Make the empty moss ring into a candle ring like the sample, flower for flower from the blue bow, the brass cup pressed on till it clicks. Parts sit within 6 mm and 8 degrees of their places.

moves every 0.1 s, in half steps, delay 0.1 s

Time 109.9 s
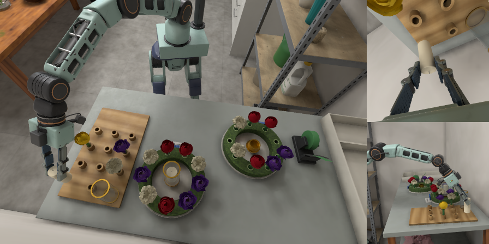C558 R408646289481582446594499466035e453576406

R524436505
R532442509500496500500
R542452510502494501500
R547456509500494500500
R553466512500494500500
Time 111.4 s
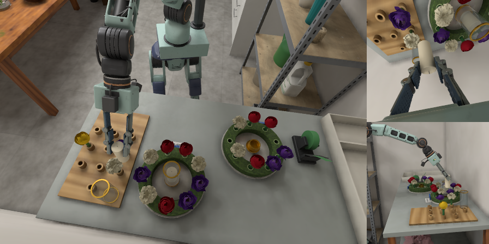C558 R464624302493582443599500488035e474543425

R607498524501488498500
R605496525503486500500
R601496524502486501500
R601498524500486500500
R607498524501486498500
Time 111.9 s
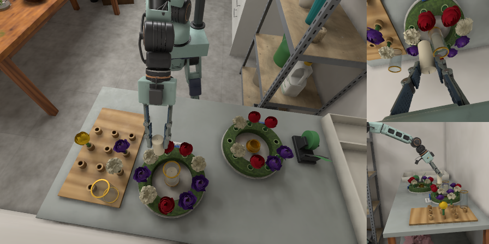C558 R492623308499582443600501500035e484537430

R605498525501486498500
R604498524501486498500
R601498524500486500500
R601498524500486500500
R604496524501488498500e521498503
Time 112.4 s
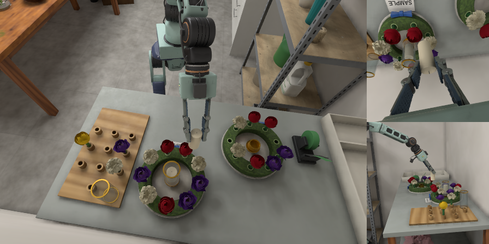C558 R520623315507582444599500513035e493535433

R607496524501488498500e524500500
R605498525500486500500e530502499
R607498524498486499500e531502498
R602500523498488499500e531504495
R599502523500490500500e533508492
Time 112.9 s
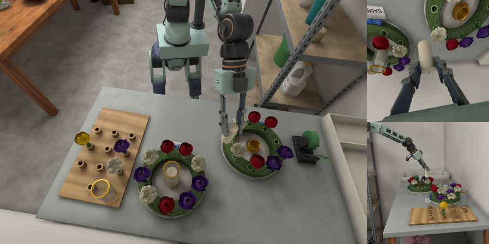C558 R549622321514582445597500525035e500535434

R589508522500490500500e532510491
R585514521500490500500e532510488
R575520517498492499500e530512487
R566528515500494497500
R556538514501494498500
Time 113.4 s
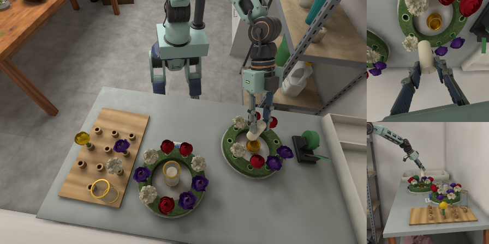C558 R572626327519582446595500532035e509537431

R545542510500494500500
R533550508500494500500
R523554507
R513548503498498499500
R506536502500498500500
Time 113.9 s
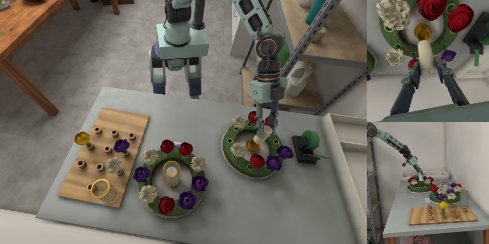C558 R582638329521582447593500536035e516542426

R500518503500498500500
hold
R500500500
hold
R500502500
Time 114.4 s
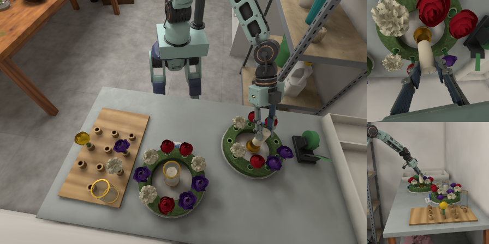C558 R583643329522582447593500537035e518543425

R500510500
R500524500
R502534501
R502536501499502502500
R500528500
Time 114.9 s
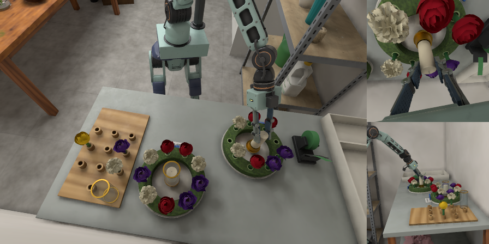C558 R583648329521582447593500537035e520544424

R500520500
R498510499
hold
hold
hold
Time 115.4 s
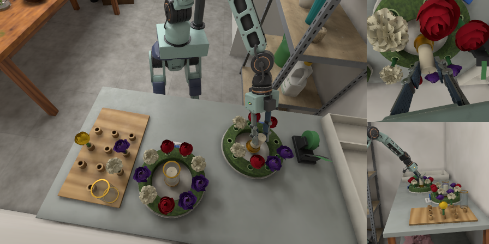C558 R583652329521582446593500537035e523546423

R500500500500500500511
hold
hold
hold
hold
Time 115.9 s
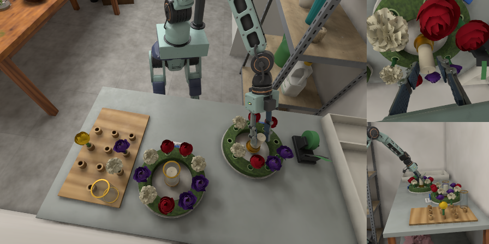C558 R583652329521582446593500537046e523546423

hold
R500476500
R499454502
R493440499
R486440498
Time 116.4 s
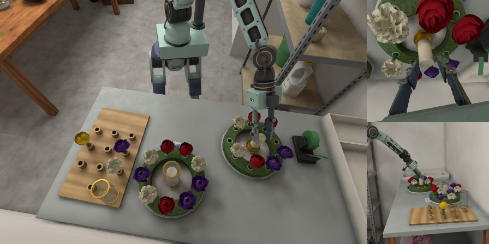C558 R583647329521582446593500537046e521544425

R477446499
R467452498503500500500
R456460496
R447468494502500501527
R437476496502502501500
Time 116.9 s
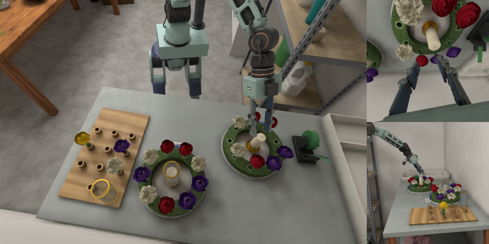C558 R574632329521582447593500536046e512539429

R427484495504502501500
R423492494504502501500
R420500494e455492506
R413504493502502501500
R399510492504502501500
